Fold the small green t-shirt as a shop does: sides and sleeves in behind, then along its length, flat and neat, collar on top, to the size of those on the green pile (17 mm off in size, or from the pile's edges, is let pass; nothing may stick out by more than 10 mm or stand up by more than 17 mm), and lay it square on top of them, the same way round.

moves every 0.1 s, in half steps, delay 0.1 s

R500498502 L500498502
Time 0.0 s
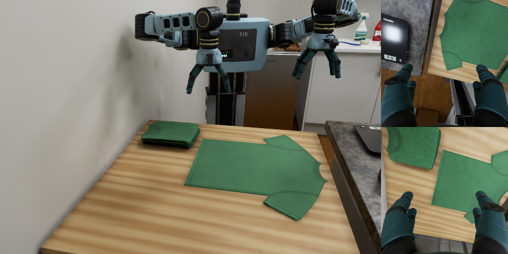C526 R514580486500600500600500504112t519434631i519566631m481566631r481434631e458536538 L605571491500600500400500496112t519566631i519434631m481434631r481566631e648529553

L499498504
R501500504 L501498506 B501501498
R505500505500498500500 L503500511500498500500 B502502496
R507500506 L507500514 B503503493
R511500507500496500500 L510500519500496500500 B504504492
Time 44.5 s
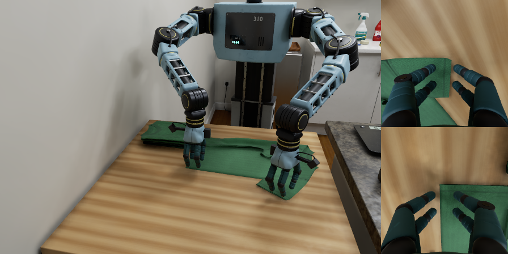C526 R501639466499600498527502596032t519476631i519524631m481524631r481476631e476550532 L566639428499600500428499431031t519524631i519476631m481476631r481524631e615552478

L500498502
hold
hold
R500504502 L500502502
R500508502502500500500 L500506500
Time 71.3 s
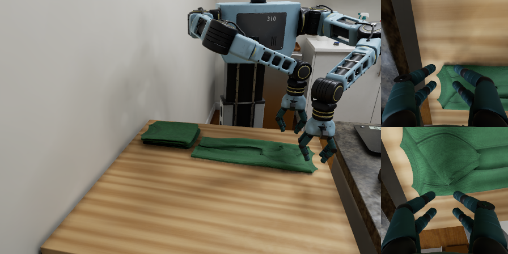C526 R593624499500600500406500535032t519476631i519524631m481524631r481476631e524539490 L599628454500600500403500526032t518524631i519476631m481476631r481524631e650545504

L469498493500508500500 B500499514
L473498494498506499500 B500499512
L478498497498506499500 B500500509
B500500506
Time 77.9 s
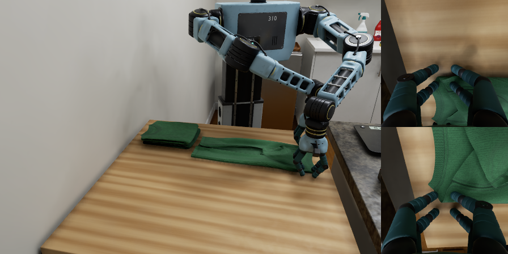C526 R610643498500600500404500527020t519482631i519518630m481518631r481482631e542555497 L596643455500600500404500528020t518518631i519482631m481482631r481517630e642554505

R493502502t500502500i500499501m500498500r500502500 Lt500497499i500505499m500504499r500497500
R492502504t500505499i500493499m500492498r500507498 L495502502t500494498i500510497m500510497r500491498
R493502502t500508498i500488496m500488496r500512496 L495504502t500498499i500502499m500502499r500499500
R493504502t500511496i500485494m500484494r500516494 L494504504t500495499i500506498m500506498r500494498
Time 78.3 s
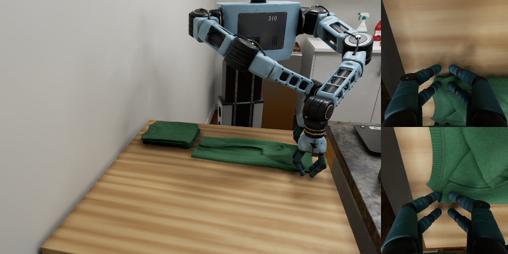C526 R609643499500600500404500527011t519486630i519513629m481512629r481488629e541555496 L595643455500600500404500528009t518514630i519488629m481488629r481513629e642554505

R493504502t500510496i500486494 L494502504t500502501i500498501m500498501r500502501
R492502504t500507498i500490496m500490496r500510496 L492502504t500498499i500504499m500504499r500497499
L492500504t500498501i500500502m500500502r500501502
R492502504 L492500504t500498501i500501502
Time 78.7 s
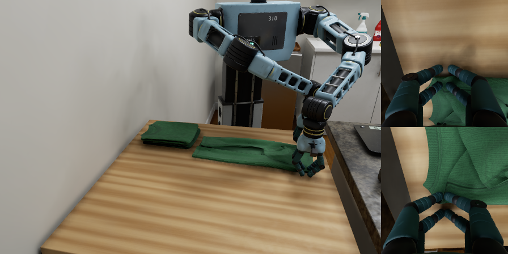C526 R608644499500600500404500527000t519491629i519507627m481506627r481494627e540554496 L594643455500600500404500528005t518512630i519491629m481490629r481509628e641554505

R492502504t500508497i500489496m500489495r500510495 L492500506i500501502m500501502r500501503
R490504503r500511495 Lt500497501i500503501m500503501r500500502
L492502504t500496500i500504500m500504500r500499502
Lt500495500i500505500m500505500r500499502
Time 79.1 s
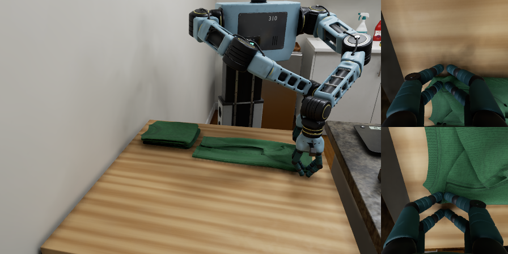C526 R608644499500600500404500527000t519491629i519507628m481506628r481494628e539554495 L593643455500600500404500528001t518509631i519492631m481490631r481507630e641554505

Ri500489495 Lt500495500i500505500m500506500r500498502
L497504503t500495500i500505500r500498501
Lt500494500i500506500m500507499r500497501
Lt500493499i500506499m500502499r500495500
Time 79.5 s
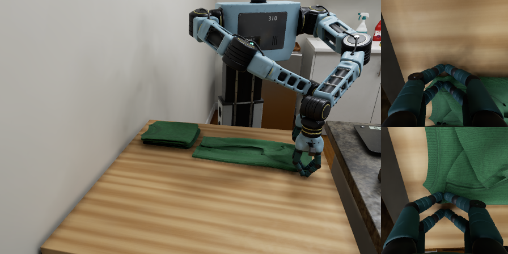C526 R608644499500600499404500527000t519491629i519507628m481506628r481494628e539554495 L593643456500600500404500528000t518506632i519494633m481491633r481506631e641554505

hold
Li500508496m500508497r500497498
Lt500491495i500515493m500515494r500491495
Lt500486493i500522489m500522490r500485492
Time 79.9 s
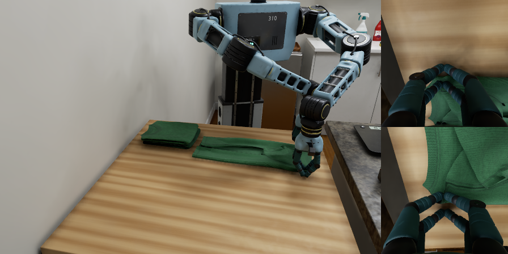C526 R607644499500600499404500527000t519491629i519507628m481506628r481494628e539554495 L593643456500600500404500528000t518505633i519494633m481491633r481504631e640554505

Lt500484491i500526486m500525487r500481489
R497502501
hold
Lr500482490
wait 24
R497498501 L499498502
R497492501 L499494502
R497486501 L499488502
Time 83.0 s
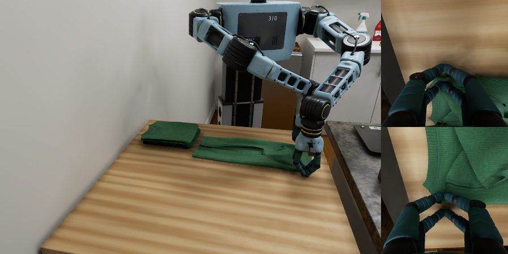C526 R607644499500600500404500527000t519491629i519507628m481506628r481494628e539554495 L593643456500600500404500528000t518504632i519494633m481493632r481503630e641554505

R497482501 L497482503
R497480501 L497480503
R497480501 L499480504
R499486502 L499486504
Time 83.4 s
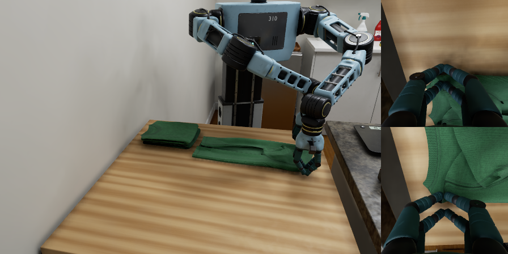C526 R607641499500600500404500527000t519491629i519507628m481506628r481494628e538552494 L593641456500600500404500528000t518504632i519494633m481493632r481503630e642553505

hold
hold
hold
hold
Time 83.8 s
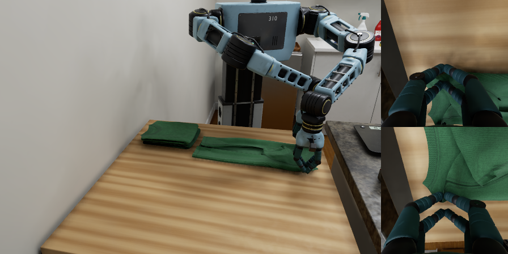C526 R607640499500600500404500527000t519491629i519507628m481506628r481494628e538552494 L593639456500600500404500528000t518504632i519494633m481493632r481503630e642552505

hold
hold
hold
hold
hold
hold
hold
L499498502
hold
hold
hold
hold
hold
hold
hold
hold
hold
hold
hold
hold
hold
hold
R497498501
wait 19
R499502502 L499502502
R499506502 L499506502
R499510502 L499510502
R497510501 L499512502i500525486
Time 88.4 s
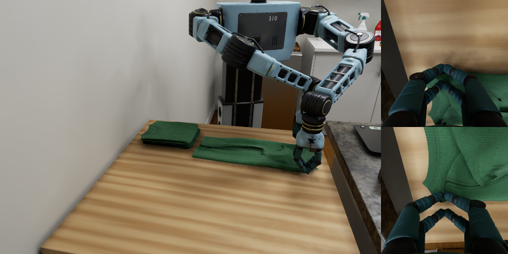C526 R607641499500600500404500527000t519491629i519507628m481506628r481494628e539552494 L593640456500600500404500528000t518504632i519494633m481493632r481503630e642552505

Rt500503499i500495498m500495498r500504498 Lt500493495i500515491m500514492r500491494
Rt500493501i500507502m500508502r500492502 Lt500508498i500497496m500496497r500507499
Rt500486502i500516503m500517503r500483503 L497500503t500518499i500483498m500484499r500519501
Rt500484502i500518503m500517503r500483503 Lt500518500i500482499m500483500r500519501
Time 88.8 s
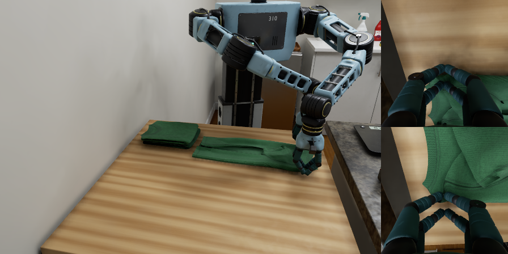C526 R607641499500600500404500527009t519486630i519511629m481511629r481489629e539553494 L593641455500600500404500528003t518511630i519492631m481490630r481509630e642553505

Rt500490501i500513502m500513502
Li500492500
hold
hold
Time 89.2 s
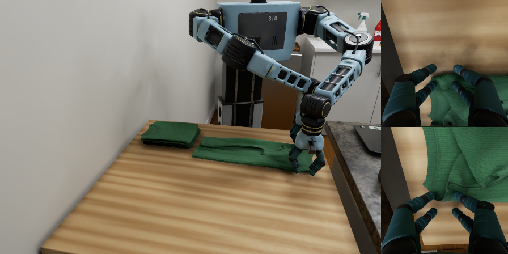C526 R607641499500600500404500527031t519476631i519523631m481523631r481477631e539553494 L593641456500600500404500528031t518524631i519477631m481476631r481523631e642553505

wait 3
R501498503502500501500 L502498501497498501500
R503496503506500502500 L506496502497498503500
R506494502508500503500 L508494501496498507500
R506492500509500503500 L511492499496500507500
R506492500507500504500 L511492499495500509500
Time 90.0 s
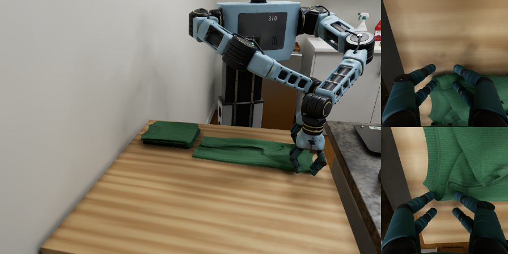C526 R608641499499600502404499527032t519476631i519524631m481524631r481477631e539553495 L594641455499600499404499527032t518524631i519476631m481476631r481524631e643553505

R504492499507500504500 L511494499
L506496500496500505500
hold
hold
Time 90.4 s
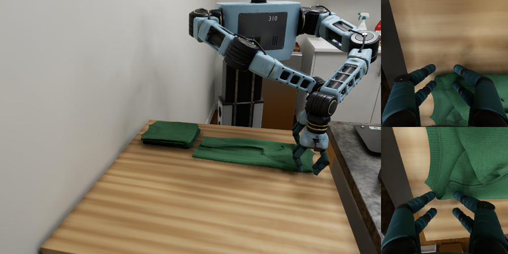C526 R609640499497600506404495527032t519476631i519524631m481524631r481477631e541554496 L596640455494600496404496527032t518524631i519476631m481476631r481524631e648552506

L497498503
hold
hold
R497502501 L497500503
R497506501 L494504504
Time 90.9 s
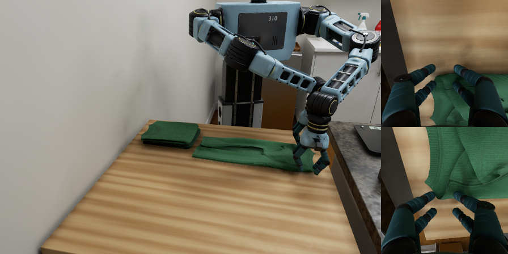C526 R609640499497600507404495527032t519476631i519524631m481524631r481477631e541554496 L595640455494600496404495527032t518524631i519476631m481476631r481524631e648552506

R496508501 L492508506501500498500
R495510502 L489508507
R495510502498500499500 L489508507
R495508502 L490508505
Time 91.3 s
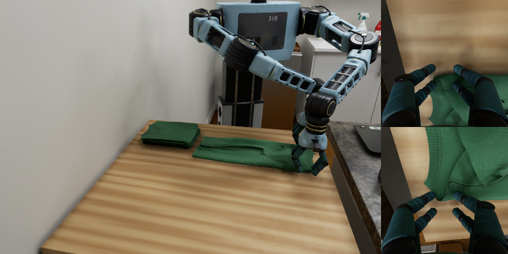C526 R608642499497600506404495527032t519476631i519524631m481524631r481477631e541555496 L594641456495600496404496527032t518524631i519476631m481476631r481524631e646553506

hold
R497502501 L497502503498500499500
hold
hold
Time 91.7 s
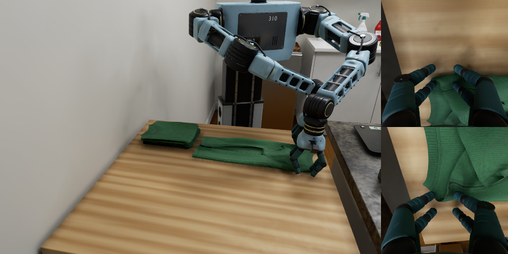C526 R608642499497600506404495527032t519476631i519524631m481524631r481477631e541555496 L594642456495600496404496527032t518524631i519476631m481476631r481524631e646553506

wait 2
R497502501 L497502501
L497504501
R497506503 L497508501
L497508501
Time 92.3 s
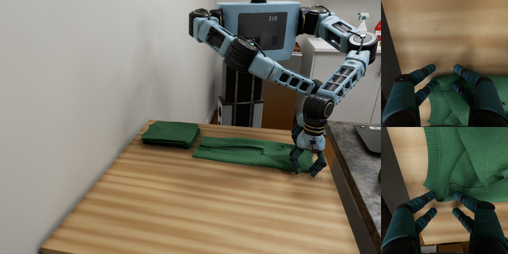C526 R608643499497600506404495527032t519476631i519524631m481524631r481477631e541555496 L594643456495600496404496527032t518524631i519476631m481476631r481524631e646554506

R499506502i500501500 L497508501
hold
Lr500501501
R497506501 L499506502
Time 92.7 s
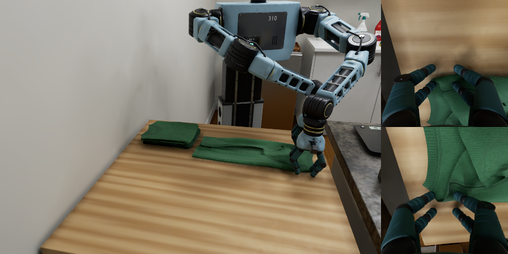C526 R608643499497600505404495527032t519476631i519524631m481524631r481477631e541556497 L593643456495600496404497527032t518524631i519476631m481476631r481523631e645554506

Ri500501501 Lr500502501
hold
R497504501t500499501
Lr500502501
hold
R497506501
Lr500503501
hold
Ri500501501
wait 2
L497506501499500502500
Ri500502501 L497506501501500504500r500503501
Rt500498500
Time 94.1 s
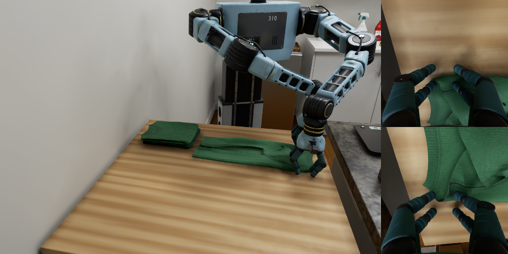C526 R608643499497600505404495527032t519476631i519524631m481524631r481477631e541556496 L594643456495600496404496527032t518524631i519476631m481476631r481524631e645554506

L499506502501500504500
L497506503r500503501
R495504502 L495506502
R493504502t500503500i500496500m500495499r500505499 L492506504t500497499i500504499m500503499r500497499
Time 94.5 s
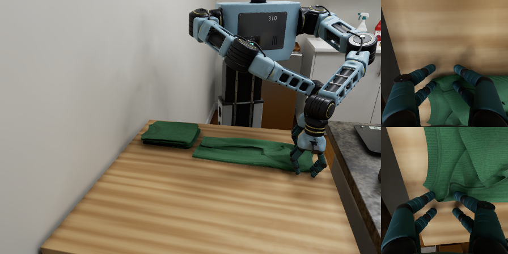C526 R608643499496600505404495527032t519476631i519524631m481524631r481477631e541556497 L594643456493600496404494527032t518524631i519476631m481476631r481524631e646554506

R492504504502500501500t500509498i500487497m500487496r500513496 L490506503501500503500t500493498i500510497m500510498r500489497
R490506503t500515495i500479492m500479492r500521492 L490506505t500498500i500503500m500502500r500497500
R492504504501500503500t500516494i500476490m500477490r500523490 L492504504501500504500t500494498i500509497m500509498r500489497
R492504504501500503500t500513496i500480492m500482493r500518493 L492504504t500501501i500498501m500498501r500501501
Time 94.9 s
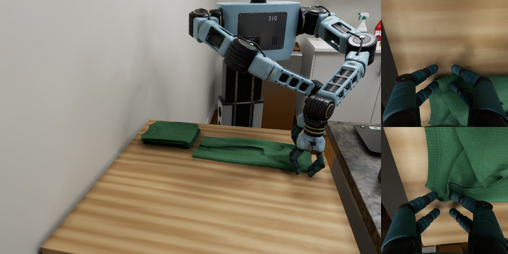C526 R607643499496600506404495527017t519483629i519516629m481514628r481486628e541556496 L593643456492600497404493527021t518520630i519482630m481481629r481519630e645555506

R492502504501500503500t500508498i500489496m500491497r500509497 L492504504t500496499i500506499m500506499r500494499
R492502504501500503500t500509498i500489497m500490497r500510497 L492502504t500499502i500500502m500500502r500500502
R492504504501500503500i500489496 L492502506501500504500t500497501
R490504503501500503500t500510497i500487495m500488495r500512495 L492502506t500498501i500501502m500501502r500499502
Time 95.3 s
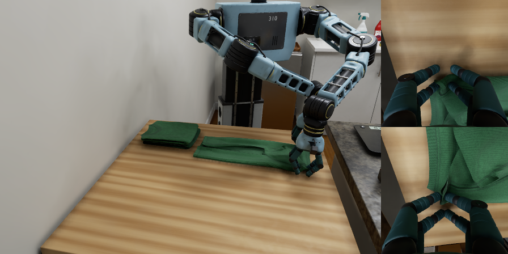C526 R606644500494600506404493527003t519488628i519507627m481506626r481494627e541556496 L592643456491600497404492527016t518517631i519485630m481484629r481515630e645555506

R490504503501500503500t500511496i500487494m500487494r500513494 L492504506t500497500m500502501r500499501
R490506503503500503500i500486494 L492504504t500496500i500504500m500503501r500497500
R490506503t500512495m500486493r500514493 L490504503501500503500m500503501r500498500
R489504502503500503500 L490504503501500504500t500496500i500504500m500503501r500497500
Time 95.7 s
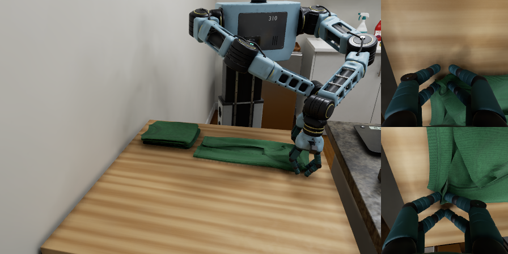C526 R606644500493600507404491527002t519488629i519506627m481506627r481495627e541556496 L591643457489599497404490527011t518514631i519486631m481485631r481513631e646555506

R488504504 L490504505m500504500
R488506504501500504500 L490504505501500504500t500495500i500505500m500504500r500496500
R490504503i500485493 Lt500495500i500505500m500504500r500496500
R490504503501500504500 L492504504t500495500i500505500m500504500r500496500
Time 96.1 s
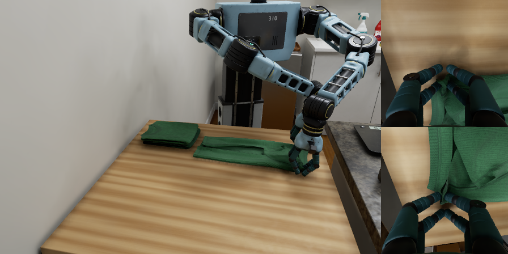C526 R605644500491599507404490526002t519488629i519506627m481506627r481495627e541556496 L590643457488599498404488527003t518509631i519490631m481488631r481511631e646555507

Lt500495500i500505500m500499500r500501500
R493506502 Lt500495500i500506500m500499500
R495506502502502501500 L495506502t500494500
Lt500497499i500505498m500502500r500497499
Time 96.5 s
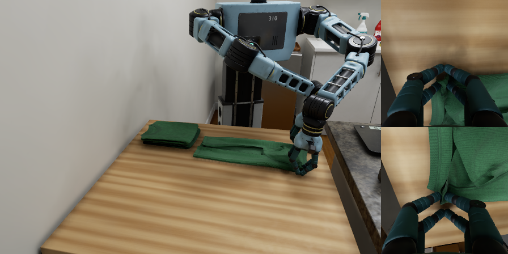C526 R604644500490599507404489526002t519488629i519506627m481506627r481495627e541556496 L590643457487599498405488527000t518506632i519493633m481487631r481511631e645555507

Lt500492495i500513493m500511496r500488496
Lt500486492i500522488m500519492r500480491
L497506501t500482490i500527484m500524488r500475487
hold
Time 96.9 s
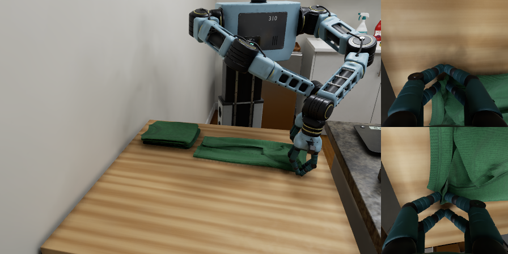C526 R604644500490599507404489527002t519488629i519506627m481506627r481495627e541556496 L589643457487599498405488527000t518504631i519494632m481490630r481508630e645556507

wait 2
R495498502504500501500 L497500501
R495490502 L497494501497502501500
R495480502502500501500 L497484501498502499500
R496472501498500499500 L497474501501500496500
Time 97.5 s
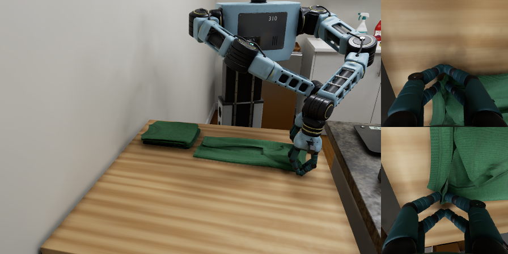C526 R604643500490599508404488527002t519488629i519506628m481506627r481495627e540555496 L589642457487599498405488528000t518504631i519494632m481490630r481507630e646555507

R497462503495500496500r500515492 L497462503503500492500
R494454504493500496500 L494456504504500493500
R492448504491500495500 L492448504504500493500
R490444503493500496500t500512495m500485492 L490444503504500493500m500523488
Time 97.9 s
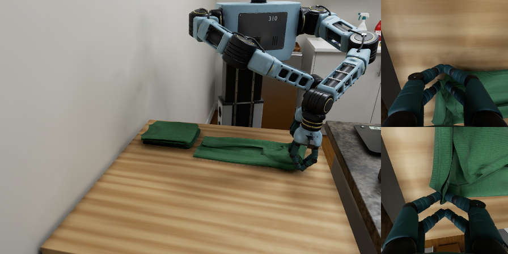C526 R604637500491599505404490527002t519489629i519506628m481506627r481495627e539552494 L589637457490599500404490528000t518504631i519494632m481490630r481507630e646553506

R490442505495500496500 L490440505503500492500
R488438504498500495500 L487438506501500492500
R485436506498500495500t500513495 L485436507
R481438506498500495500 L483436507500500494500
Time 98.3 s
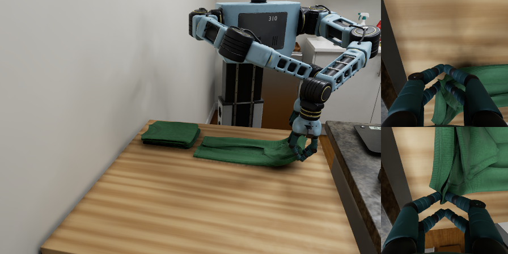C526 R602626501495600502404494527002t519489629i519507628m481506627r481495627e534544491 L587627458494600501404494527000t518504631i519494632m481490630r481507630e646546505

R478438507500500494500i500484492 L480438508500500494500
R478440507500500494500 L478440507498500493500
R477440507500500494500t500513494m500484492 L476442509498500493500
R474444508499500496500 L476442509498500493500
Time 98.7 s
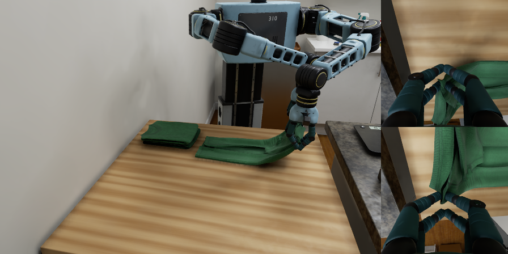C526 R599617501498600501404498527002t519489630i519507628m481506628r481495628e528538488 L584617458497600500404498527000t518504631i519494632m481490630r481507630e644541504

R474444508498500495500r500516492 L473444510500500494500
R473448510498500495500i500483491 L473446510500500494500
R473454510499500496500 L473452510498500493500
R473460510500500494500 L474460508498500493500
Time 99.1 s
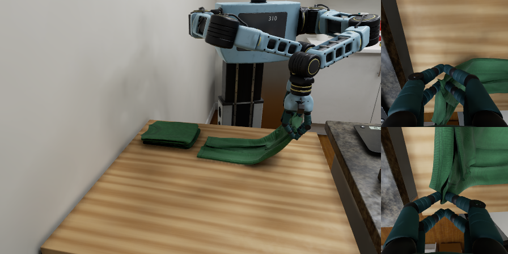C526 R595608502502600500404502527002t519489630i519507628m481505628r481495628e522533487 L580608460501600499404501527000t518504631i519494632m481490630r481507630e641537503

R476468509 L476468509498500493500
R480476508499500496500 L480476508
R488484504499500496500 L487484506499500496500
hold
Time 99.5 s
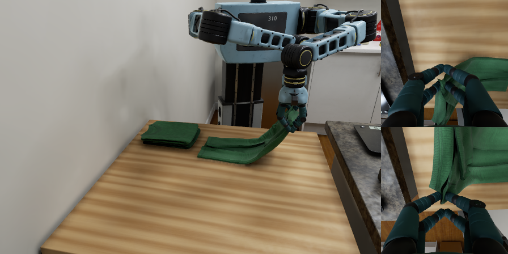C526 R592604503505600500404504527002t519489630i519507628m481505628r481495628e517531486 L577604461504600499404504527000t518504631i519494632m481490630r481507630e638535502

hold
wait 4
R501500504
L501498503
hold
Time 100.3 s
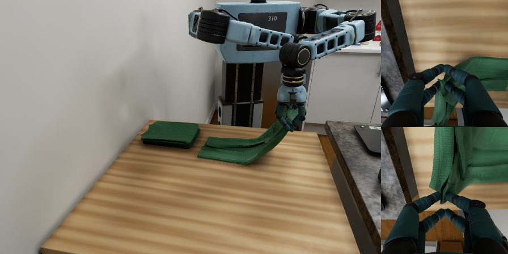C526 R592603503505600500404505527002t519489630i519507628m481505628r481495628e517531486 L577604461505600499404505527000t518504631i519494632m481490630r481507630e638534502

hold
hold
R501490504497500501500 L499490502
R502480505 L499478502
R502470505 L499470502
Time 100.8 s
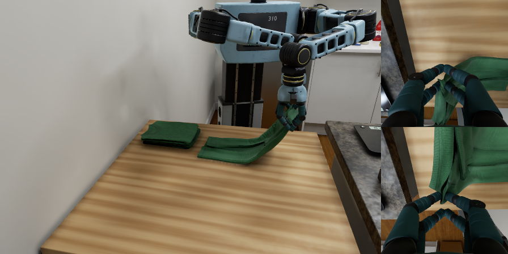C526 R592602504505600499404505527002t519489630i519507628m481505628r481495628e517530486 L577602461505600499404505527000t518504631i519494632m481490630r481507630e638534502

R501466503 L499466502
R499466502498500499500 L497466503501500498500
R495470502499500497500 L494470504499500496500
R490476505498500495500 L490474505500500494500
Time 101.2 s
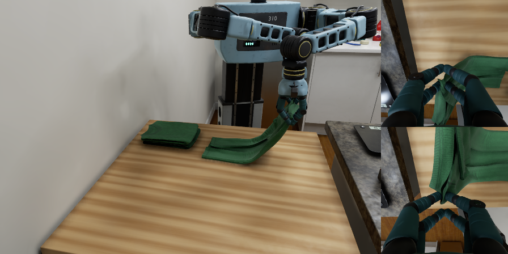C526 R592597504505600498404505527002t519489630i519507628m481505628r481495628e516528486 L577597461505600499404506527000t518504631i519494632m481490630r481507630e638531502

R483482507498500493500 L483480507498500493500
R473490510498500493500 L475490511498502493500r500478488
R468498512500500494500 L468498512498502493500
R462506512499500496500 L464508513
